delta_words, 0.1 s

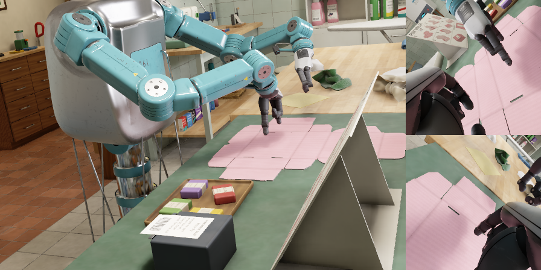R 148 442 1473, -1 100 0, 48 0 88, 61, tips 15 -5 124, 15 98 126, 6 44 74. L 276 393 1610, 8 99 -11, 12 10 99, 14, tips 17 -26 106, 17 -67 107, 6 -44 74. Base. Camera 501, -4 29 96, 99 13 0

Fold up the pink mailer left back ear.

R right 2 down 29 away 3 ccw 1 close 1t500500500i501500500m500500500 L right 15 down 25 near 8 tipnear 1 cw 2 tipright 1 open 1t500500500i499499500m500500500 B500500500
